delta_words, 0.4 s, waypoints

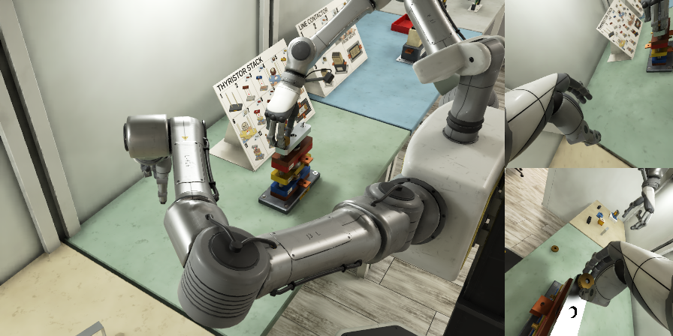R 84 765 1101, 0 100 0, -56 0 -83, 29, tips 15 27 134, 26 72 135, 6 71 136, -11 47 60. L -198 702 834, 0 100 0, 25 0 -97, 69, tips 12 -8 134, 26 -93 136, 7 -93 135, -11 -44 71. Base. Camera 987, 0 62 79, 100 0 0

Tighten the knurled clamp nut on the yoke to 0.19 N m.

R right 1 up 1 ccw 19 open 4t500497500i500503500m498504500r500500500 L right 0 close 1t500500500i500500500m500500500r500500500 B500500500
